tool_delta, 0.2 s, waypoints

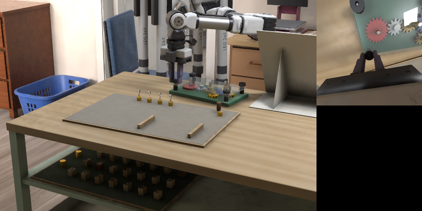R 61 546 1894, 0 100 0, 81 0 -59, 24. Base. Camera 604, 0 32 95, 100 1 0

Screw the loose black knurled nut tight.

R500500501500500502513 B500500500
